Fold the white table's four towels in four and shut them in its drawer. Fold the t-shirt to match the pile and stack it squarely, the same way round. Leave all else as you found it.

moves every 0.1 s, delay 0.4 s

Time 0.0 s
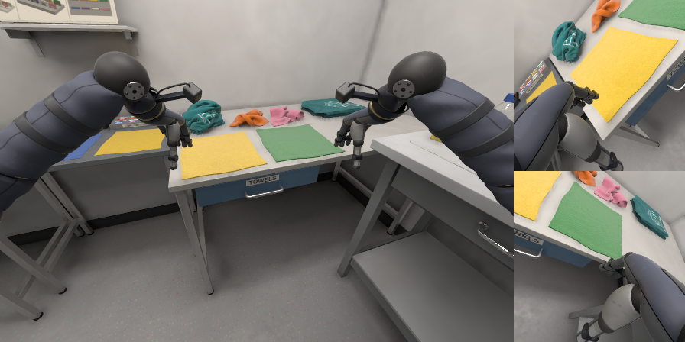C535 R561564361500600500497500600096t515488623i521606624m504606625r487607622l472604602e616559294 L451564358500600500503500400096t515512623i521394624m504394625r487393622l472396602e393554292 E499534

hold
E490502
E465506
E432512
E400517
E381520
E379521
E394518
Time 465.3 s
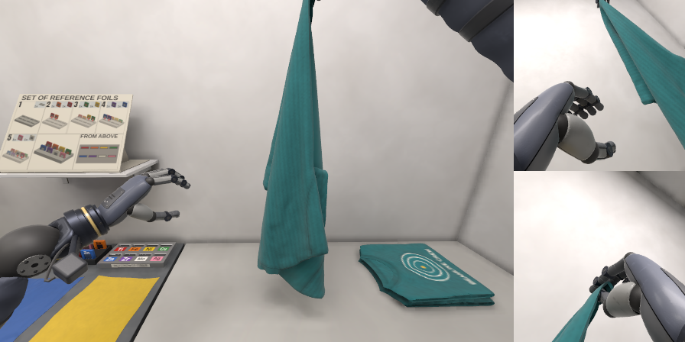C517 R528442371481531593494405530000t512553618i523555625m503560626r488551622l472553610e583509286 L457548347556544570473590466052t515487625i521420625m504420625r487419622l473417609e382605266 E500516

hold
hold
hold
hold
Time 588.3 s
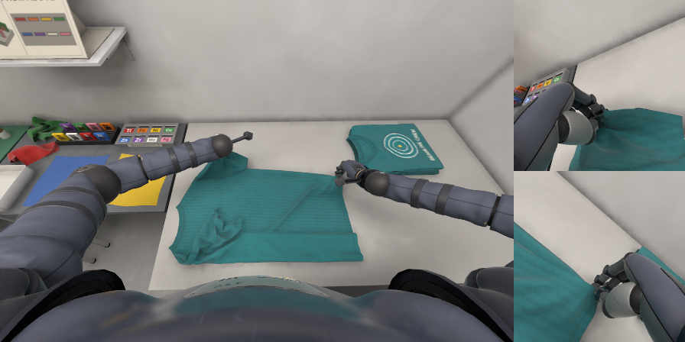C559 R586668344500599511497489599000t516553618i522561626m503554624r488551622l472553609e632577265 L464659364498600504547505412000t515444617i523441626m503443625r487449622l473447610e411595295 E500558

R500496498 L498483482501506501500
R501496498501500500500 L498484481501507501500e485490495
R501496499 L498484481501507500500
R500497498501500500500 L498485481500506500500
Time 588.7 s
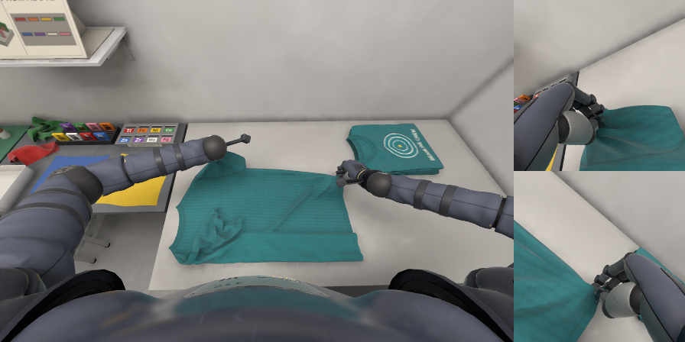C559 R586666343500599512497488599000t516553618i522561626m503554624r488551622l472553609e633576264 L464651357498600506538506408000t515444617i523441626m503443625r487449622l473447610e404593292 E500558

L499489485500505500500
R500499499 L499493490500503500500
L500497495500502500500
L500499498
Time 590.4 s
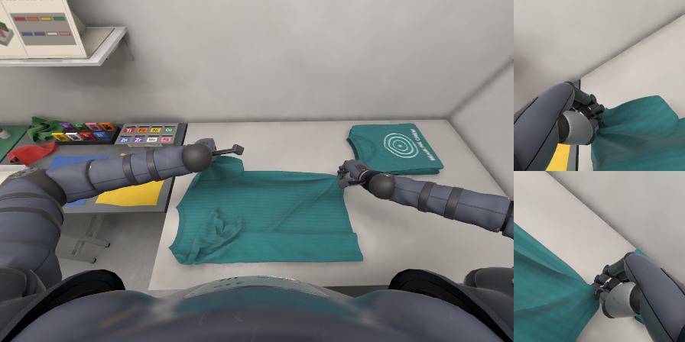C559 R586664342500599514497486599000t516553618i522561626m503554624r488551622l472553609e634575262 L463640343498600509523509403000t515444617i523441626m503443625r487449622l473447610e393587286 E500558

R501500490504500500500 L500499478503507501500
R500501490504500501500 L500500478503506501500
R500501490504500500500 L500502479503506500500
R500501490504500500500t505524485i497472488 L500504479503506499500
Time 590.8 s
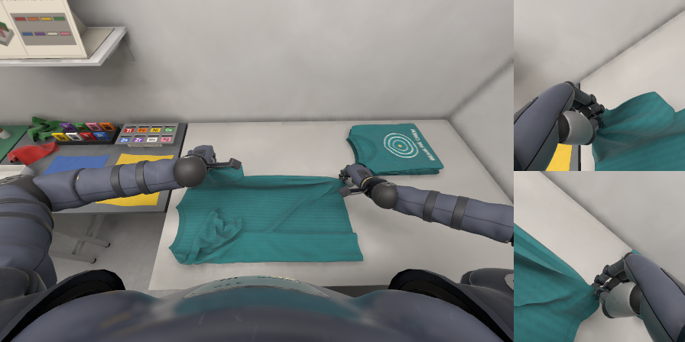C559 R586663337500598519497481598000t516553618i522561626m503554624r488551622l472553609e636575258 L463638335498599513515513402000t515444617i523441626m503443625r487449622l473447610e389587282 E500558

R500503490504500500500 L500506479504505499500
R500504491504500500500m502490495r500499500 L500509479504505500500
R500505492504500500500t505525484i496471487m502489495l500499500 L501512480503505500500
R500506492504500500500 L500515481503505500500e495503489
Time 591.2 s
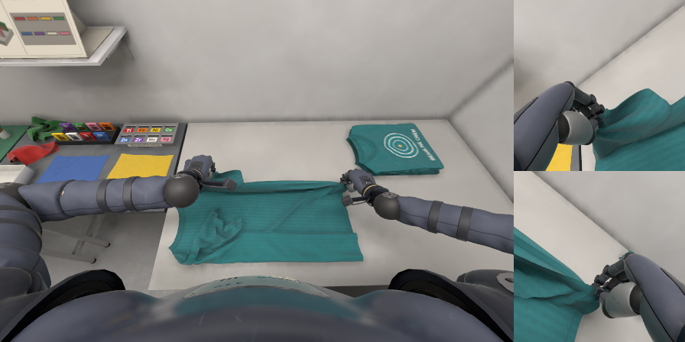C559 R587663333499597525497475597000t516553618i522561626m503554624r488551622l472553609e637575255 L463638325499598518505518402000t515444617i523441626m503443625r487449622l473447610e385586277 E500558

R500507492504500500500 L500517481503505500500e496503489
R500507493504500500500t504525483m501488494r500499500l501499500 L500518482503505500500
R500506495503500501500 L499515486503504500500
R500504496502500500500 L499511491502503500500
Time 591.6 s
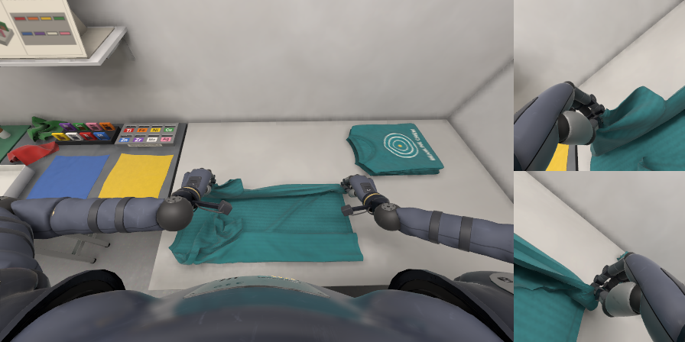C559 R587665329499595531497469595000t516554619i523561627m503554625r488550622l472553609e637576252 L464642316501597524498524403000t515444617i523441626m503443625r487449622l473447610e383589271 E500558

R500502498 L500506496
hold
hold
L500499500
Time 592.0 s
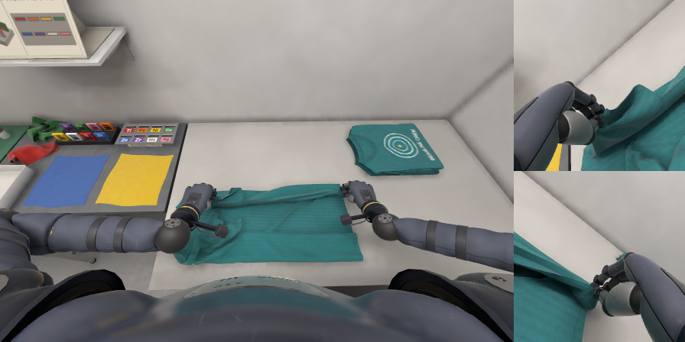C559 R587668326499593536497464593000t517554619i524561627m503553625r488549622l473551609e636578251 L464649309503596528491528405000t515444617i523441626m503443625r487449622l473447610e381591266 E500558

hold
hold
hold
hold
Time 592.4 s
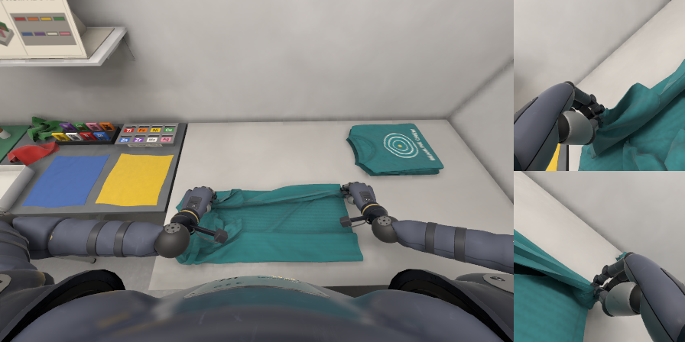C559 R587668326499593537497463593000t517554619i524561627m503552625r488549622l473551609e636578251 L464650308503596529490529405000t515444617i523441626m503443625r487449622l473447610e381591265 E500558

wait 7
R501499498 L500502498501502500500
R501499496 L499504496501504500500
R501498493 L499505494501506499500
R500498492 L499506492500508499500
R500498491 L499507492500508500500
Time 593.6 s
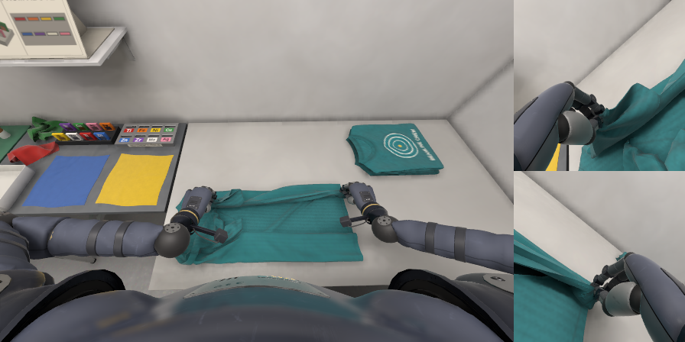C559 R587668326499593537497463593000t517554619i524561627m503552625r488549622l473551609e636578251 L464650308503596529490529405000t515444617i523441626m503443625r487449622l473447610e381591265 E500558

R501499491 L499507493501508500500
R501500491 L499507493501508500500
R501500491 L499507492501508500500
R501500491 L499507492500508499500
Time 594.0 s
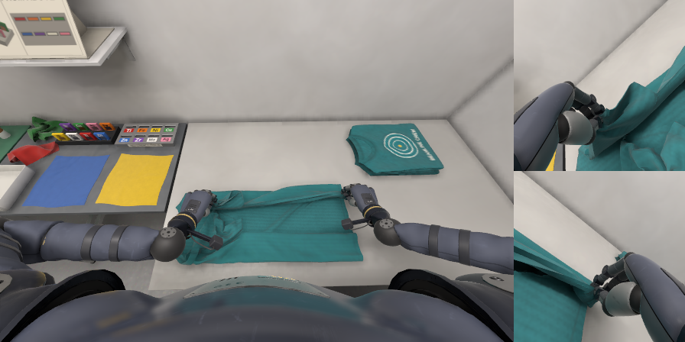C559 R587668324499593537497463593000t517554619i524561627m503552625r488549622l473551609e637577250 L464652306506595529482530406000t515444617i523441626m503443625r487449622l473447610e379589262 E500558

R500500490 L498507493500508499500
R500501490 L498508493500508500500
R501502491 L499508493500508500500
R501503490 L499507493500508500500e497494499
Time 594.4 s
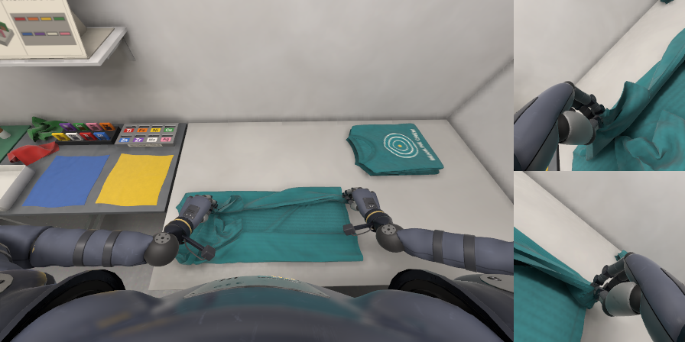C559 R588667320499593537497463593000t517554619i524561627m503552625r488549622l473551609e638576248 L463655303509595530471531410000t515444617i523441626m503443625r487449622l473447610e377587259 E500558

R500503490 L498507493500508500500
R500502493 L499505495500506500500
R500501495 L500504496499504500500
L500502498
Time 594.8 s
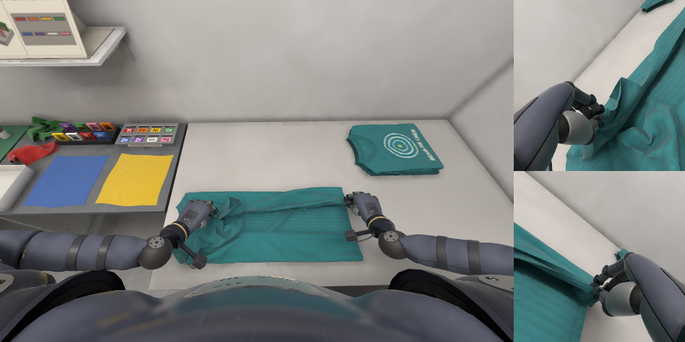C559 R588668315499593537497463593000t517554619i524561627m503552625r488549622l473551609e638575247 L463659299513595528460531414000t514444617i523441626m503443625r487449622l473447610e375585257 E500558

L499500500500501500500
L500500500
hold
hold
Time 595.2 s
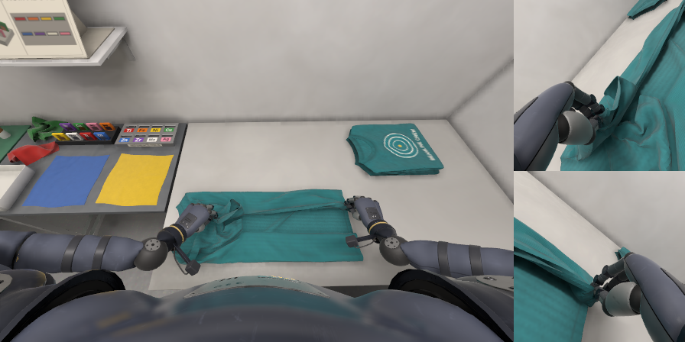C559 R588669312499593537497463593000t517554619i524561627m503552625r488549622l473551609e638575246 L463661297515595527453531417000t515444617i523441626m503443625r487449622l473447610e374583257 E500558

hold
hold
hold
hold
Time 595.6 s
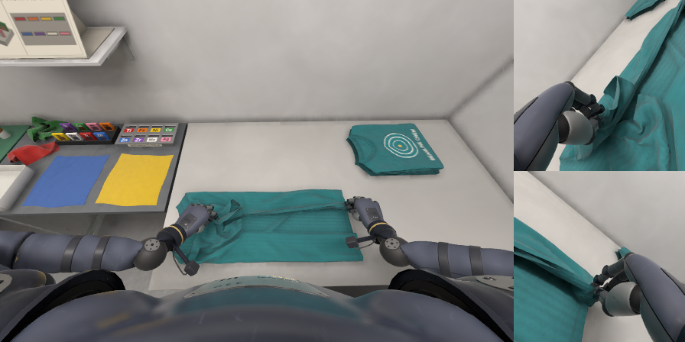C559 R588669312499593537497463593000t517554619i524561627m503552625r488549622l473551609e638575246 L463661297516595526452531418000t515444617i523441626m503443625r487449622l473447610e374583256 E500558

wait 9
R500503497501500500500 L500504495501501500500
R500507495502500501500 L500509490501502499500
R500508494 L501511487501503499500
R500507494502500500500 L501511487501503499500
R500507493e498505503 L501511487501503499500
R501508494501500500500 L501510489501503499500
L500506493
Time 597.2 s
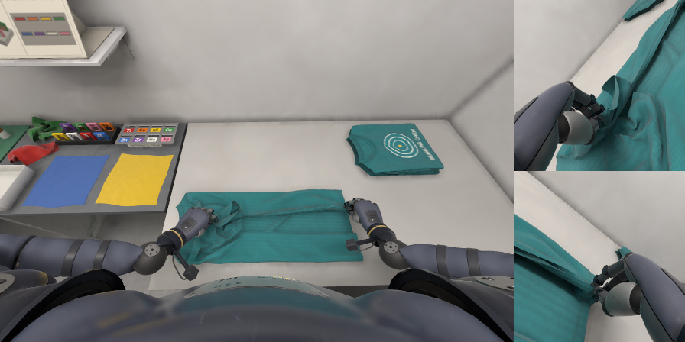C559 R588671310498592539497461592000t517554619i524561627m503552625r488549622l473551609e638576246 L463665293517595527450532420000t515444617i523441626m503443625r487449622l473447610e374584255 E500558

R500502498 L500502497500501500500
hold
hold
hold
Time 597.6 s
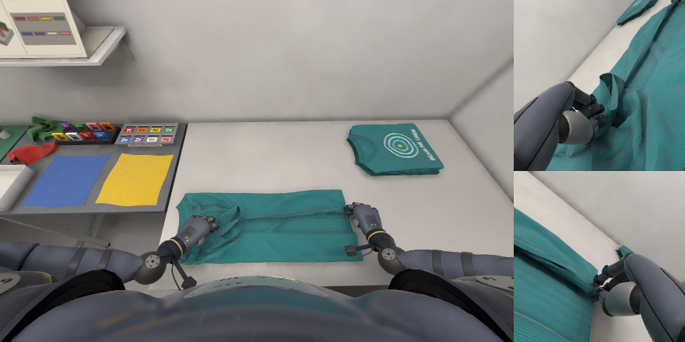C559 R588673308498591540497460591000t517554619i524561627m503552625r488549622l473551609e637578246 L464668289519594528447534422000t515444617i523441626m503443625r487449622l473447610e374586253 E500558

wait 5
R500498498 L498499497
R501497495t502516490i496477490m502494496r500502500l499502500 L497497494t504488493i497520492m501509496r500498500l499498500
R501495492499500500500t500492502i497494497m501506500r500508500l499510500 L496495492500500501500t501512503i498503497m501497498r500488500l498489500
R501493491498500500500t498483505i497496498l500508500 L496493491498500501500t501521507i498501499m501498500r500492499l501495499
R502492492496500499500t498471506i497506499m501515501r500517501l501511500 L496491491497500502500t501532507i498491499m500489500r500485500l500487500
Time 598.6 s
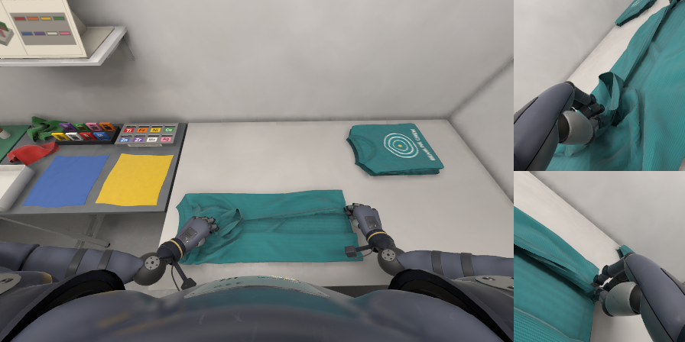C559 R588674308498591540497460591000t517554619i524561627m503552625r488549622l473551609e637578246 L464668289519594528447534422000t515444617i523441626m503443625r487449622l473447610e374586253 E500558

R502491493495500500500t498476506i498499499m501508502r500506500l500505500 L497490492496500503500t501529508i498498500m501494501r500496500l500495500
R502490494495500500500t499481502i499509500m501511501r500511499l500511500 L497491494496500503500t500521502i499489500m500488500r500490500l500491500
R502491496495500500500t500497500i500503500m500502500r500503499l500505500 L497491496496500503500t500503500i500498500m500498500r500498500l500496500
R502491498495500500500t500494499i500512499m500509499r500510500l500511500 L497492498496500503500t499505500i501492500m500493500r500492500l500490500
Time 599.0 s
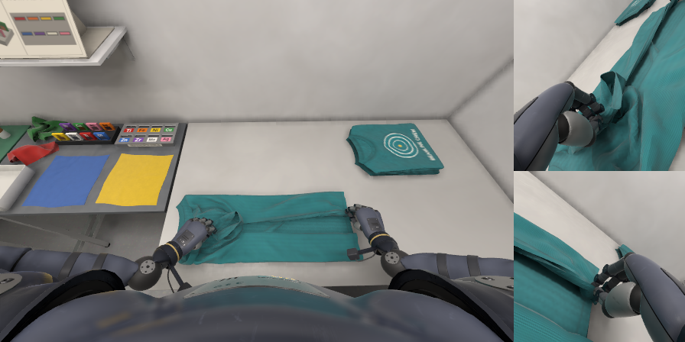C559 R589671305499592538497462592000t516545621i522560626m504557624r488556622l472559609e639574245 L462666285518595526447532421000t515454621i522439626m504441625r487440621l473440609e372583251 E500558

R502491499495500500500t500501499i500505499m499503499r500503500l500503500 L497492499497500502500t500499500i501498500m500498500r500497500l500495500
R502491499495500500500t500495500i500510499m500508499r500506500l500507500 L497493500497500502500t500504500i500495500m500495500r500494500l500494500
R503491499495500500500m500504500r500504500 L497493501497500502500t500502500i500498500m500498500r500498500
R503491500495500500500t500496500i500506500 L497493501497500502500t500503500i500497500m500497500r500497500l500497500
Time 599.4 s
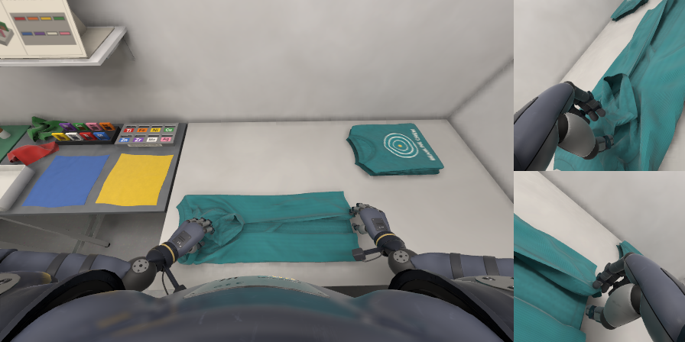C559 R589668302499595532497468595028t515524625i521567626m504568626r488567621l472568609e640570244 L460662283514597521446525420032t515478625i520431625m504431625r487432622l473432609e371580250 E500558

R503491500495500500500l500502500 L497494501497500502500
R503491500495500500500r500501500 L497495502497500502500
R503491500495500500500t500499500i500498500r500501500l500501500 L497495502497500502500t500501500i500499500m500499500r500499500l500499500
R504491500495500500500i500497500 L497495502497500502500
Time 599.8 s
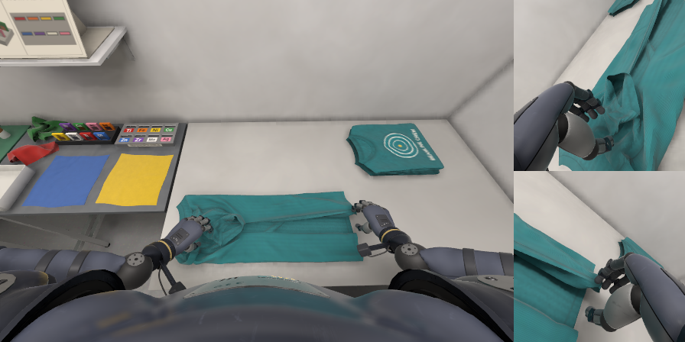C559 R591663301499597523497476597041t515521624i521577625m504575625r487574622l472576609e641563242 L459659282511598516445519419038t515480625i521427625m504427625r487426622l473424610e370576250 E500558

R504491500495500500500t500498500m500501500r500501500l500501500 L497495502497500502500t500501500i500499500m500499500r500499500l500499500
R504491500495500500500r500501500 L497495503497500502500
R503491501495500500500 L498496503497500502500
R503493501496500500500 L498497503498500502500
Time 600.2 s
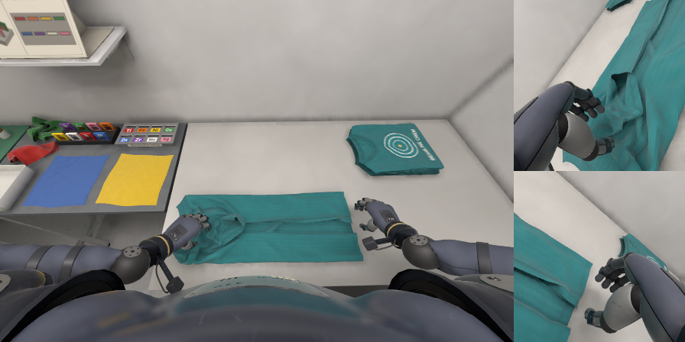C559 R592660301499599517497483599043t515519624i521579625m504575625r487575622l472577610e642559241 L458657283508599512445514418040t515481625i521425625m504425625r487425622l473423609e369574250 E500558

R502496500
R501498500499500500500 L499499501
hold
hold
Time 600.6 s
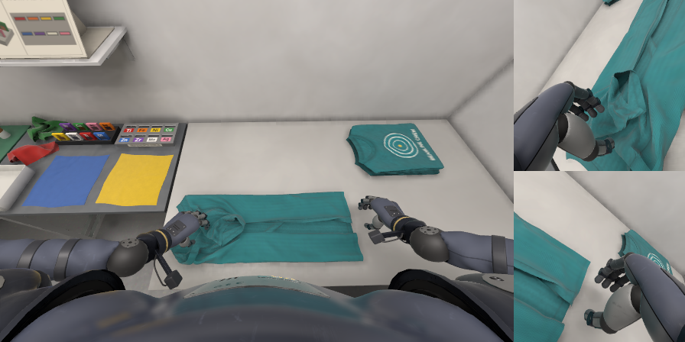C559 R593656301499600509497491600044t515518624i521576625m504576625r487576622l472578610e642554240 L456655284505600507444509417042t515482625i521424625m504424625r487424622l473422609e368572251 E500558

R500500500
L501500501499500500500t500502500i500499500m500499500r500499500l500499500e501499505
L502498504498498501500
L504496508497496502500t500502500i500498500m500498500r500498500l500498500
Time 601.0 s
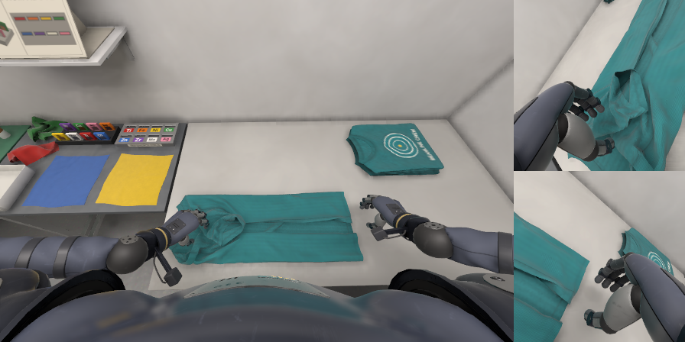C559 R594655301500600507497493600044t515517624i521576625m504576625r487576622l472578610e642553239 L456654284504600506444507417042t515482625i521424625m504424625r487424622l473422609e368571251 E500558

L507495512495493502500
L509494515493491503500t500502500i500498500m500498500r500498500l500498500
L510494516492491503500
L510495515493492503500t500502500i500498500m500498500r500498500l500498500
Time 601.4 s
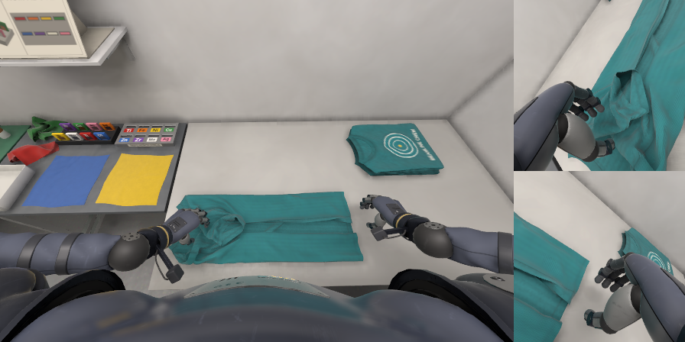C559 R594655301500600507497493600044t515517624i521576625m504576625r487576622l472578610e642553239 L456654285503600504446505416044t515483625i521424625m504423625r487423622l473421610e369571253 E500558

L509496514493491503500
L509497513493491503500t500502500i500498500m500498500r500497500l500498500
L510498512493491503500i500498500
L510499511493491503500t500503500i500498500m500498500l500498500e518503527
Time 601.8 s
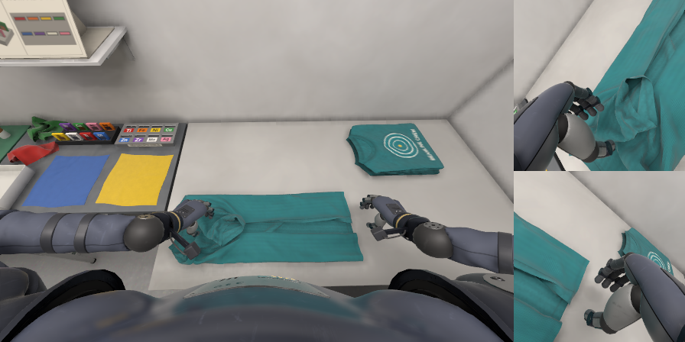C559 R594655301500600507497493600044t515517624i521576625m504576625r487576622l472578610e642553239 L460652291499600494457494410048t515485625i521422625m504421626r487421622l473419610e372575262 E500558

L510498511493491503500i500498500e519502526
L510499510493491503500t500502500i500498500m500498500r501498500l500498500e517505521
L510500508493491503500
L510500507493491503500t500502500i500498500m500498500r500498500l500498500
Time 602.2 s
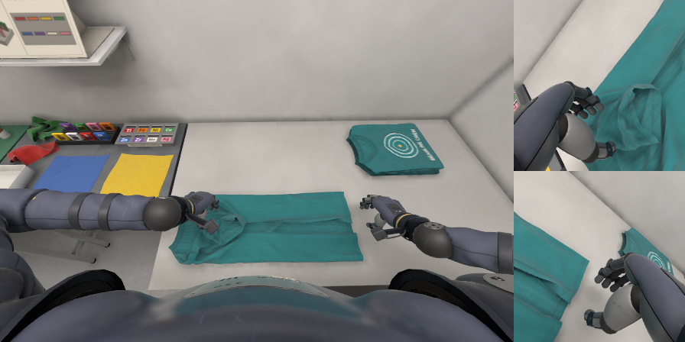C559 R594655301500600507497493600044t515517624i521576625m504576625r487576622l472578610e642553239 L464650297497598483470483406052t515487625i521420625m504419626r487419622l473417610e379578273 E500558

L510502506493490502500i500499500
L510505505494490500500i500499500r500499500
L509507505495490499500
L509509505495489500500i500499500m500499500r500499500
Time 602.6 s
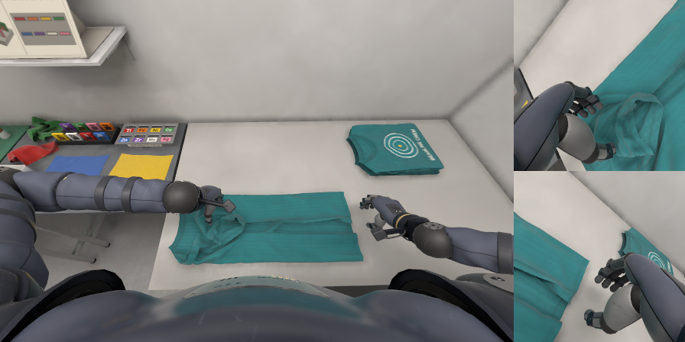C559 R594655301500600507497493600044t515517624i521576625m504576625r487576622l472578610e642553239 L468650300496596471484471406056t515489625i521418625m504417625r488417622l473415610e386580282 E500558

L510511504495489500500
L510513504495489500500t500501500i500499500m500499500r500499500l500499500
L510513504495489500500
L510513503495489499500t500502500i500499500m500499500r500499500
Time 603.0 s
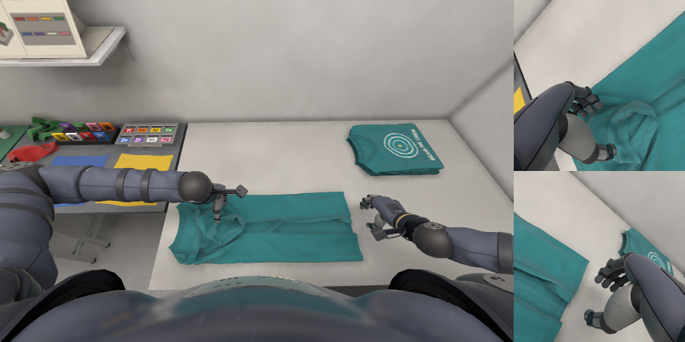C559 R594655301500600507497493600044t515517624i521576625m504576625r487576622l472578610e642553239 L473652302501593462499462407058t515490625i521416625m504416625r488416622l473413610e392583287 E500558

L510512502495490499500
L511510500496490500500e513507505
L512508492497493500500
L513507483499497500500
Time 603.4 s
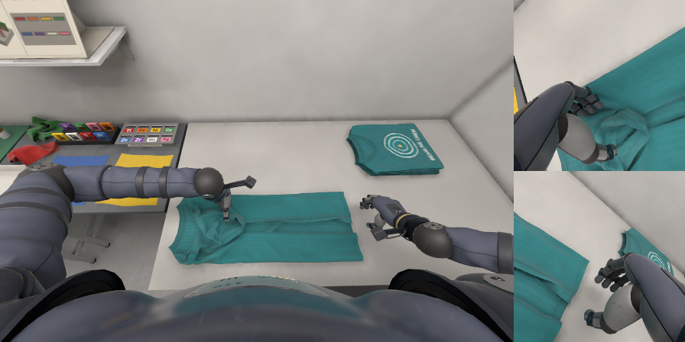C559 R594655301500600507497493600044t515517624i521576625m504576625r487576622l472578610e642553239 L477658304508589456514455412060t515491625i521416625m504415625r488415622l473412609e397588290 E500558

L514506473
L515505466500500500500
L514505465
L513506469e513514498
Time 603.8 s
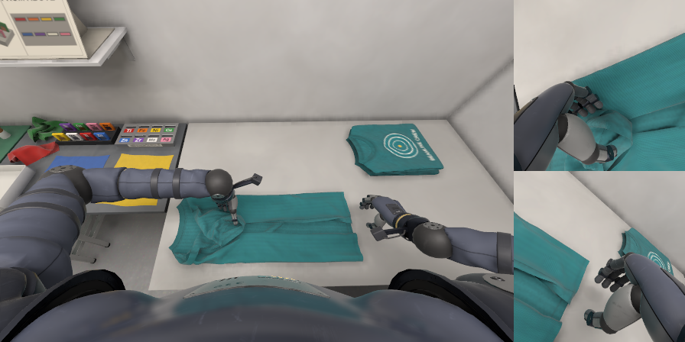C559 R594655301500600507497493600044t515517624i521576625m504576625r487576622l472578610e642553239 L483662302514587452525450417062t515492625i521415625m504415625r488414622l473412609e403592291 E500558

L510506476e511510499
L507504484
L504502492
hold
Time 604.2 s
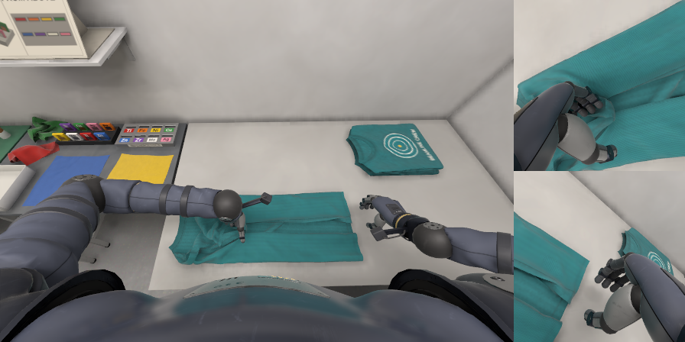C559 R594655301500600507497493600044t515517624i521576625m504576625r487576622l472578610e642553239 L489665288514587452525450417062t515492625i521415625m504415625r488414622l473412609e408599290 E500558

hold
hold
R498497504500496500500 L500496500501501500500t501499500i500501500m500501500r500505500l500505500
R495495508499492500500 L501493500501503500500t501494500i500504500m500502500r500506500l500506500
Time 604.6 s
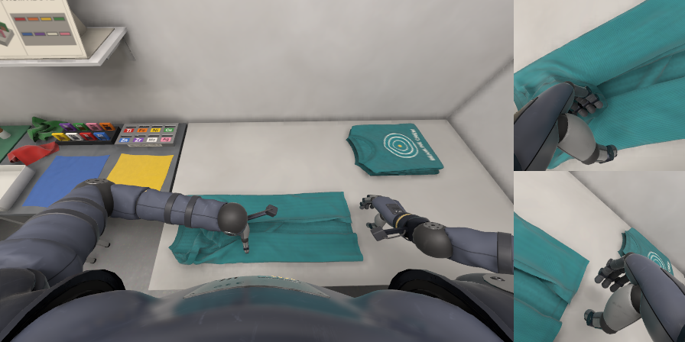C559 R594655301500600507497493600044t515517624i521576625m504576625r487576622l472578610e642553239 L492666282514587452525450417062t515492625i521415625m504415625r488414622l473412609e411602289 E500558

R493493512499488499500 L501490500502505500500t500499500i500501500m500501500r500503500l500503500
R491491515499485499500 L502488500502507501500t500493500i500504500m500503500r500503500l499503499
R490491516498483500500 L504488501502507501500t500501500i500499500m500501500r500497500l499496500
R490491517498483500500 L505488502503507501500i500501500r500499500l500498500
R490493517499483500500 L506489502503507500500i500499500r500497500l500496500
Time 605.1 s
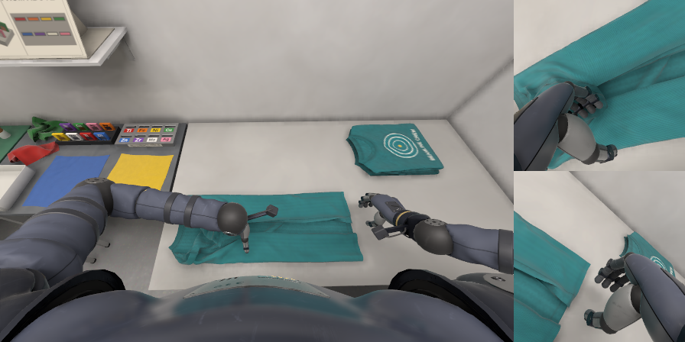C559 R593654303499600506491494599044t515517624i521576625m504576625r487576622l472578610e642553239 L492665282513587453523451416060t515491625i521416625m504416625r488418622l473417610e411601290 E500558

R489494517499484500500l500501500 L505491502503508500500t500501500r500499500l500500499
R489495518500485500500 L506492503504511499500
R489496518500486500500 L508492503505514498500r500501500l500501500e505491510
R489496518500487499500 L510492503505516497500t500495500i500503500m500502500
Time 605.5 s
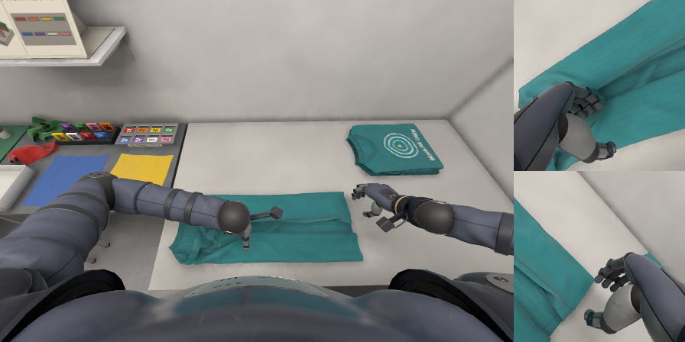C559 R589651309499600504467496594044t515517624i521576625m504576625r487576622l472578610e642553240 L493660283507589455515454412055t515488625i521418625m504417625r488418622l472415610e413599293 E500558

R489497518500487499500r500501500 L511492505505516497500t500498500i500501500
R488497518500486500500 L512493506505515498500t500494500i500503500l500501500
R488497519499486500500 L514493506505515498500t500500499i500501500r500501500l500501500
R488497519499486499500 L516493507505516497500l500501500
